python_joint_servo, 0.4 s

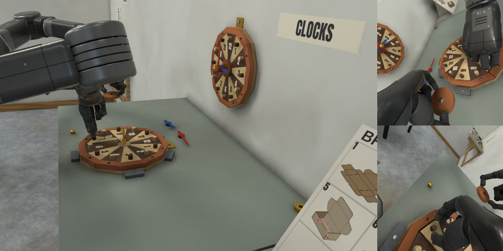R joints 114 22 -109 123 83 -40 15, 331 50 61, 13 -8 -99, 2 100 -7, 23, tips 15 28 124, 23 65 125, 6 65 125, -10 40 66, -21 39 60. L joints 121 68 -110 123 98 -52 4, 414 200 123, 0 0 -100, -64 77 0, 30, tips 16 -16 108, 16 -78 109, 7 -45 64, -10 -43 56, -22 -42 51. Torso joints 247. Base. Camera 273 -843 455, 36 85 -39, 93 -37 5
right.servo_j([1.985, 0.384, -1.902, 2.147, 1.444, -0.699, 0.255])
right.gripper.move(0.023)
right.move_thumb(0.015, 0.028, 0.124)
right.move_index(0.023, 0.065, 0.125)
right.move_middle(0.006, 0.065, 0.125)
right.move_ring(-0.010, 0.040, 0.066)
right.move_little(-0.021, 0.039, 0.060)
left.servo_j([2.112, 1.189, -1.913, 2.153, 1.711, -0.905, 0.077])
left.gripper.move(0.030)
left.move_thumb(0.016, -0.016, 0.108)
left.move_index(0.016, -0.078, 0.109)
left.move_middle(0.007, -0.045, 0.064)
left.move_ring(-0.010, -0.043, 0.056)
left.move_little(-0.022, -0.042, 0.051)
torso.move(0.247)
base.move(0.000, 0.000, 0.000)

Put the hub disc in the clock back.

right.servo_j([1.958, 0.373, -1.923, 2.151, 1.370, -0.695, 0.303])
right.gripper.move(0.012)
right.move_thumb(0.015, 0.032, 0.124)
right.move_index(0.023, 0.059, 0.125)
right.move_middle(0.006, 0.057, 0.125)
right.move_ring(-0.011, 0.040, 0.066)
right.move_little(-0.021, 0.040, 0.059)
left.gripper.move(0.015)
left.move_thumb(0.016, -0.027, 0.106)
left.move_index(0.017, -0.067, 0.106)
left.move_middle(0.007, -0.044, 0.064)
